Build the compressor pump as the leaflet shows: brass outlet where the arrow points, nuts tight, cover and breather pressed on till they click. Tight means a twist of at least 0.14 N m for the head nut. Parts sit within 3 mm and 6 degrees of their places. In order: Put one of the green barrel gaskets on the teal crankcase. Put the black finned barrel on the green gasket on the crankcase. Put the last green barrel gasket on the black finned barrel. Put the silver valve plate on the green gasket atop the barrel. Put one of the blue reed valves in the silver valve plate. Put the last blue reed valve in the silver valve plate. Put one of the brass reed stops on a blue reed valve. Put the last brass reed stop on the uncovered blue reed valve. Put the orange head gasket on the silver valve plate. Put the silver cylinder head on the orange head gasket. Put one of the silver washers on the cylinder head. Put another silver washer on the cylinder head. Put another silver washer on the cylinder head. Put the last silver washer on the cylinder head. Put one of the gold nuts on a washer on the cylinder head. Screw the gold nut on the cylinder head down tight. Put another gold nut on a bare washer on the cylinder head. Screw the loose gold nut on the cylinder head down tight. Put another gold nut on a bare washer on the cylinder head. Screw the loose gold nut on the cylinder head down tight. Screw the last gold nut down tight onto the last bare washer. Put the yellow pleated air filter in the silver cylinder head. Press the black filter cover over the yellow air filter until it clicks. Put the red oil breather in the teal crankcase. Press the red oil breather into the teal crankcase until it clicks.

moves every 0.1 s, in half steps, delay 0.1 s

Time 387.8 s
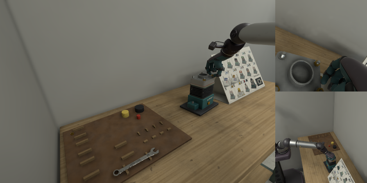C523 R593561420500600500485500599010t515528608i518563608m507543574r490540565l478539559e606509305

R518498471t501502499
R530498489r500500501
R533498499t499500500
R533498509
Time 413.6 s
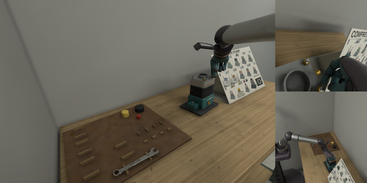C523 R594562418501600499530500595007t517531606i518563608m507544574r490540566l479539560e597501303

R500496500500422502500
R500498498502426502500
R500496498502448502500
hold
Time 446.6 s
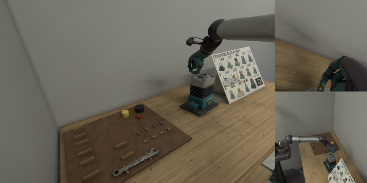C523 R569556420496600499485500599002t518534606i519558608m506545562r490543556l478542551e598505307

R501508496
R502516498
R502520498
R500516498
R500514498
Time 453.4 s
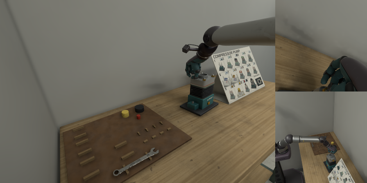C523 R567562418500600500484500599007t519531606i518563608m506543574r490540566l478539559e597503305

R532496497t499500500
R535498502
R529498520
R514500536i500495499
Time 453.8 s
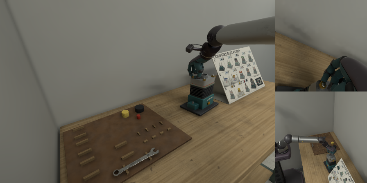C523 R570561418500600500484500599009t518531606i518567609m506543574r490540566l478539559e598504305

R488500531
R474500514i500499500
R469498499
R466496493
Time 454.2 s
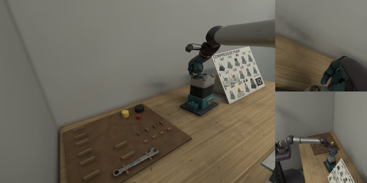C523 R571562422500600500485500599008t516530607i518563608m506543574r490540566l478539559e597507309

R472498475
R485498458t504502499e511474467
R506498464t503503498
R524496480t501501499
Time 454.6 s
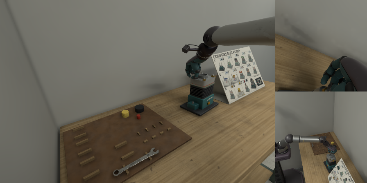C523 R567562418500600500484500599007t518531607i518563608m506543574r490540566l478539559e596504307

R532496497
R535498502t499499500
R529498520
R514500536i500496498
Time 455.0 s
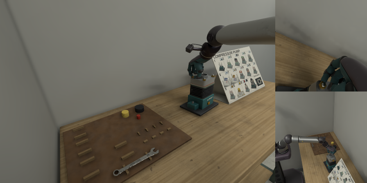C523 R571561418500600500484500599008t518531606i517566609m506543574r490540566l478539559e599504305

R488500531i501496498
R476500513i500499499
R479498496
Rt501501500
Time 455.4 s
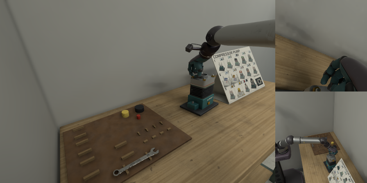C523 R571562422500600500485500599008t516530606i518562607m506543574r490540566l478539559e597507309

Ri500501501
Rt503502500
hold
Rt504502499
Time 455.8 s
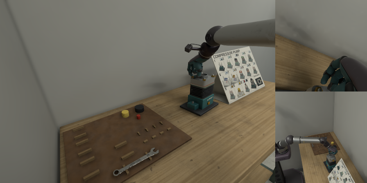C523 R570562422500600500485500599009t515529607i518563608m506543574r490540566l478539559e597507309

Rt504503499
R484498501t504503498
R474496502t504504498
R476496483
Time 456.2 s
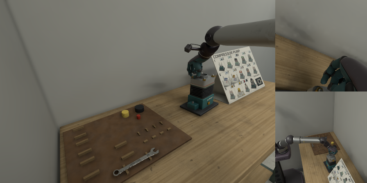C523 R569562422500600500484500599010t517528608i518563608m506543574r490540566l478539559e596506309

R489496461
R511498459t500503499
R523498476t498499501
R530498495
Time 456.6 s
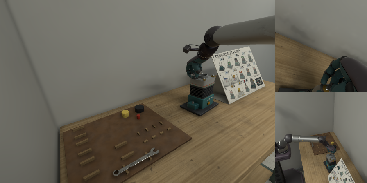C523 R567561417500600500484500599005t520533606i518564608m506543574r490540566l478539559e596503305

R537500502i500498499e520512500
R534500517t499499500
R524502536
R495500534i500495498
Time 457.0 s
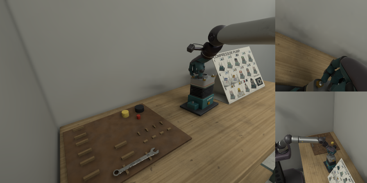C523 R572561419500600500484500599008t518531606i518565608m506543574r490540566l478539559e599504305

R475500518i500499500
R467498501
R464498494
R469498478
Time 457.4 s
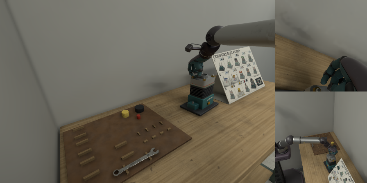C523 R570562422500600500485500599008t515530607i518563608m506543574r490540566l478539559e597507309

R481498459t505502499
R502498463t504503498
R524498478t501501499
R532498495t499500500
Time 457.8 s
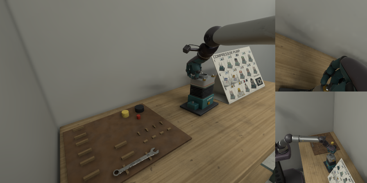C523 R567562417500600500484500599007t519531606i518563608m506543574r490540566l478539559e597503305

R537498500
R534500515
R524500536
R495500534i500495498
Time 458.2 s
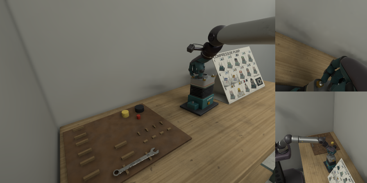C523 R572561419500600500484500599008t518531606i518565609m506543574r490540566l478539559e598504305

R475500518i500499499
R467498501e489504506
R464496496
R471498480
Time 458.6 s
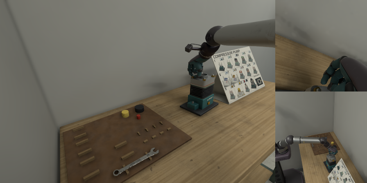C523 R570562422500600500485500599008t515530607i518563607m506543574r490540566l478539559e597507309

R481498459t505502499
R502498463t504503498
R522498477t501501499
R531496493t499500500
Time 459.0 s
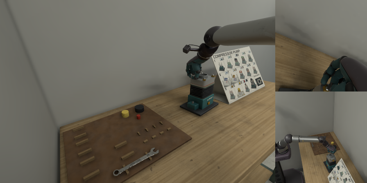C523 R567562417500600500484500599007t519531606i518563607m506543574r490540566l478539559e597504305

R537498500i500499500
R534500517
R527500537
R500502535i500495499
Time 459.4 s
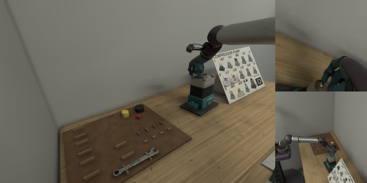C523 R571561419500600500484500599008t518531606i518565608m506543574r490540566l478539559e598504305

R477500517i500499500
R469498501
R464496494
R469498478
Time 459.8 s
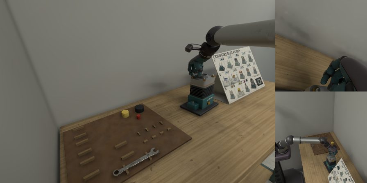C523 R570562422500600500485500599008t514530607i518563608m506543574r490540566l478539559e597507309

R479498460t506502499
R502500463t505503498
R524498478t501501499e522494481
R531498493t499500500
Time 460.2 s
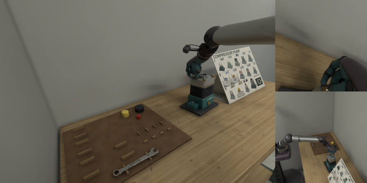C523 R567562417500600500484500599007t519531606i518563608m506543574r490540566l478539559e596503305

R537498500
R534500517
R527500537i499497499
R497500533i500495498
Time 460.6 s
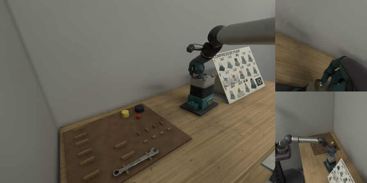C523 R572561419500600500484500599008t518531606i518565609m506543574r490540566l478539559e599504305

R477500517i500499499
R467498499
R462498494
R467498479
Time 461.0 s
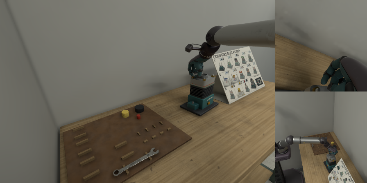C523 R570562422500600500485500599008t514530607i518563607m506543574r490540566l478539559e597507309

R481498461t505502498
R506498462t504503498
R523498476t501501499
R531498493t499500500
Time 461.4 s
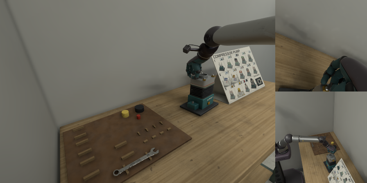C523 R567562417500600500484500599007t519531606i518563608m506543574r490540566l478539559e597503305

R537500500
R534500517
R524500536i500496499
R495500534i501495499
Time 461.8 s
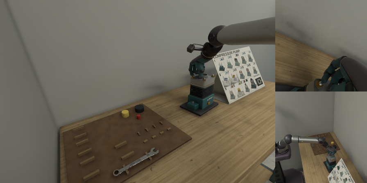C523 R572561419500600500484500599008t518531606i517565608m506543574r490540566l478539559e598504305

R475500518i500499500
R469498501
R464496496e491498504
R469498480t504501500
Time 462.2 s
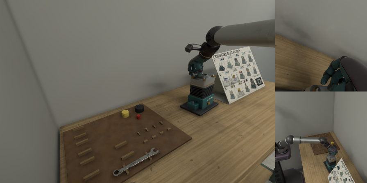C523 R570562422500600500485500599008t514530607i518563608m506543574r490540566l478539559e596507309

R479498460
R502500463t504503498
R522498477t501501499
R531496493t499500500
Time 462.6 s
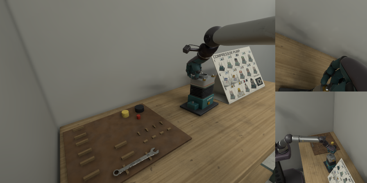C523 R567562417500600500484500599007t519531606i518563608m506543574r490540566l478539559e597503305

R537498500
R534498517
R529500537
R503502534i500496498
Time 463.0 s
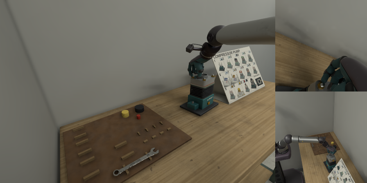C523 R571561419501600500484500599008t518531606i518565608m506543574r490540566l478539559e598504305

R477500517i500499500
R477498499
hold
Rt503501500
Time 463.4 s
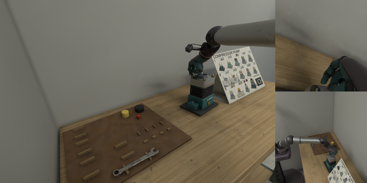C523 R571562422500600500485500599008t514530607i518563608m506543574r490540566l478539559e597507309

R491498498t504501499
Rt504502499
Rt504503498
Rt504503498
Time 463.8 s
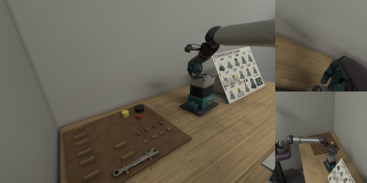C523 R570562422500600500484500599009t516529607i518563608m506543574r490540566l478539559e597506309

R488498501
R476496503t504504498
R473496490
R482498467
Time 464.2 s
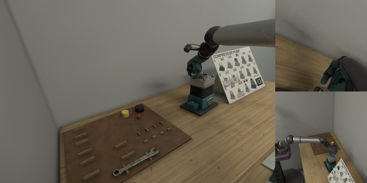C523 R568562422500600500484500599010t518528607i518563608m506543574r490540566l478539559e596506309

R500500461t501506497
R520498471t498500500e521490475
R528496490t497498501
R534500499
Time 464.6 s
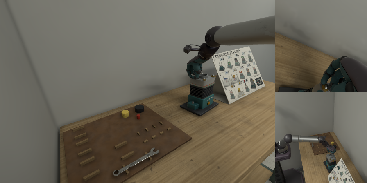C523 R567561417500600500484500599006t519533605i518564608m506543574r490540566l478539559e597503305

R537500510i500499499
R532500532
R521500540
R497500525
